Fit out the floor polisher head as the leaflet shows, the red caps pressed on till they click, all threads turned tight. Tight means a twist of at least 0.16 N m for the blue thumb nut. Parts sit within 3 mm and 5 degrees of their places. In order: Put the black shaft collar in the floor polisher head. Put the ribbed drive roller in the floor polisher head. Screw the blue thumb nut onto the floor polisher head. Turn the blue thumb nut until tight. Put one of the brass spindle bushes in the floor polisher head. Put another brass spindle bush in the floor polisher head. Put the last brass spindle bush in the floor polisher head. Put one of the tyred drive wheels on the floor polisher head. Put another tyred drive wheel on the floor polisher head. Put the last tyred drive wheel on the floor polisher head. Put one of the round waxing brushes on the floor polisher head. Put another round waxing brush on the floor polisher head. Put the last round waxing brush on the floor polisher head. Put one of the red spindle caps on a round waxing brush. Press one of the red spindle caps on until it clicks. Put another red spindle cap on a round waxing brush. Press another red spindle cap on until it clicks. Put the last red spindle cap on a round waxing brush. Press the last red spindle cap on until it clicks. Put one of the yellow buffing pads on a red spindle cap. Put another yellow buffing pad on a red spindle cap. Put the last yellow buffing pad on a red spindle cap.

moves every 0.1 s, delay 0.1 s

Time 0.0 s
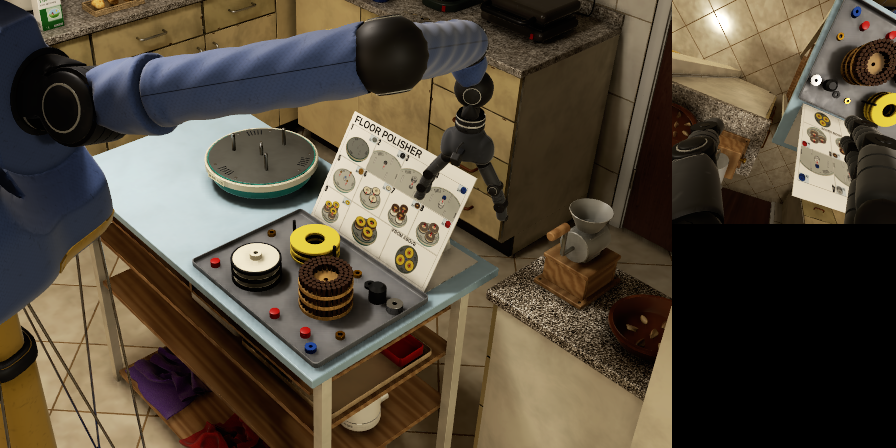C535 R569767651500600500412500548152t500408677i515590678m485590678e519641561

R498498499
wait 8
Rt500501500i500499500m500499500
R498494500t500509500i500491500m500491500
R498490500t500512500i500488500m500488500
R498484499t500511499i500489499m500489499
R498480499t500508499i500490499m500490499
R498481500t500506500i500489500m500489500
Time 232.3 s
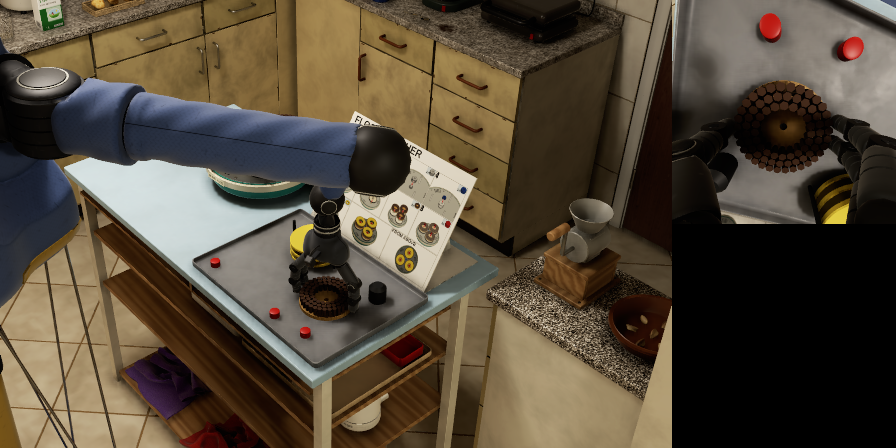C535 R497836654500600500415500553121t500426677i515570678m485570678e516691566

R498498500m500490501
Rt500512501i500490501m500490501
hold
R499497499i500490501m500490501
R499493499e500496498
R498487500
R498478502
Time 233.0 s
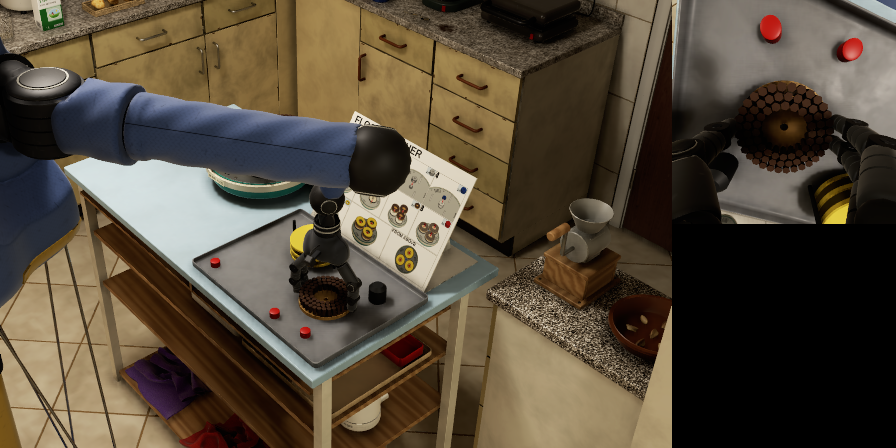C535 R497835654500600500415500553118t500429677i515569678m485569679e516690566

R497471504
R495465510500498500500
R492463519500497500500
R488466530500494500500e505489525
R484470539499492500500e506487539
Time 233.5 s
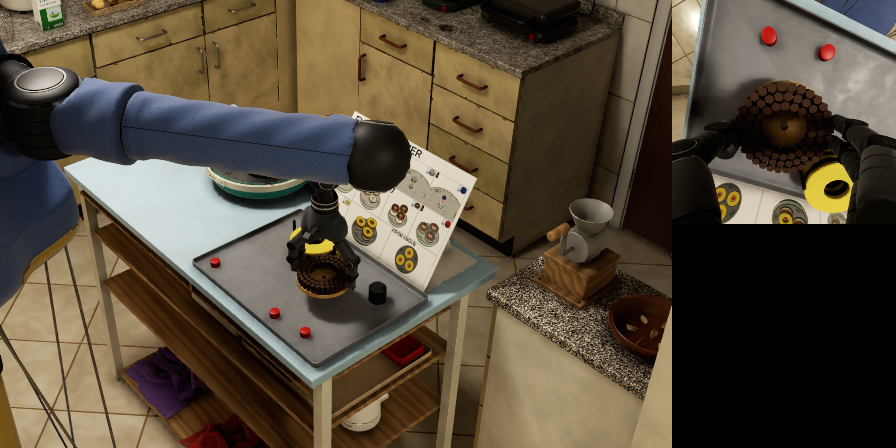C535 R496820659500600501414499551118t500429677i515569678m485569679e516686564

R483475545499491499500e506488546
R482480546500491500500e504490546
R482485546500491500500
R481488545500490500500
R481489546500490500500
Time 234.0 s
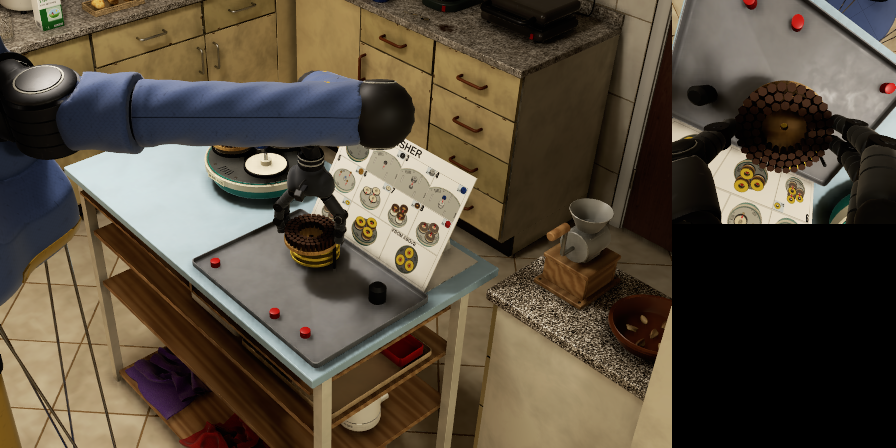C535 R487808683500600500407500537118t500429677i515569678m485569679e518680589

R481490548500491500500
R481491548500491500500e494494551
R481491548501491500500e491493551
R481491548501491499500
R481491547501491499500
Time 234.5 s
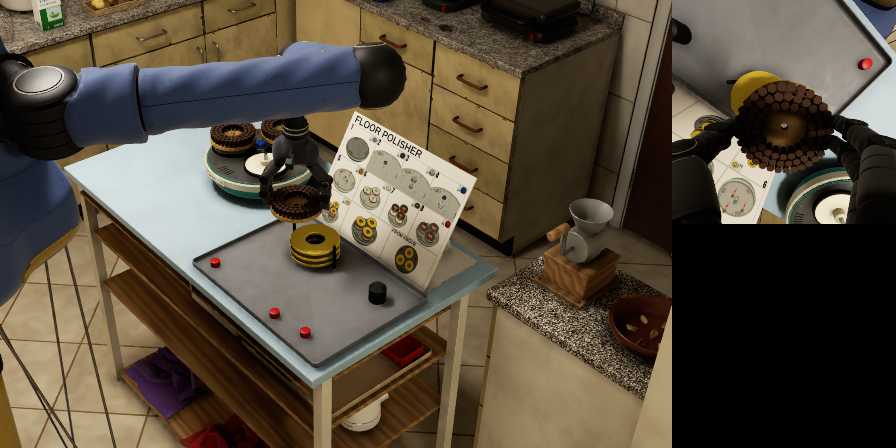C535 R477804709500600500402500519118t500429677i515569678m485569679e515676617

R481491547501491500500
R481491547501491500500e484496547
R481492547501491500500
R481491548501490500500
R481492548500490499500
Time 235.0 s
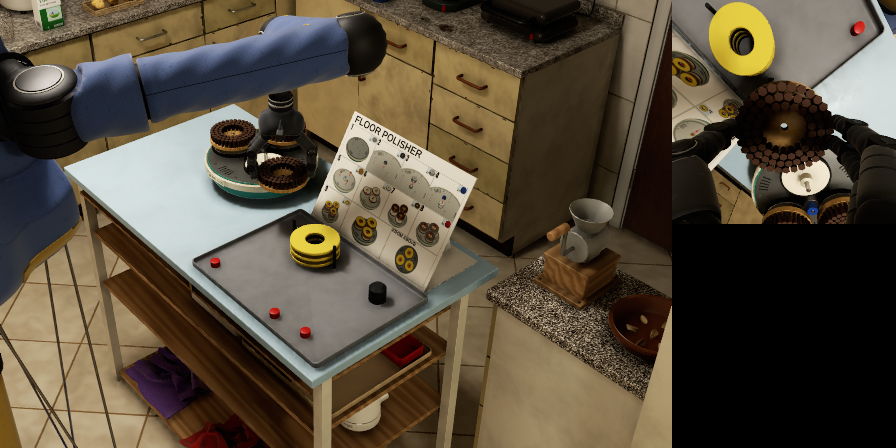C535 R467801735500600500400500502118t500429677i515569678m485569679e507673643

R481493547500491499500
R482495544501492500500e477499541
R483496540501492500500e478497536
R486497535501494499500
R488499528501495499500
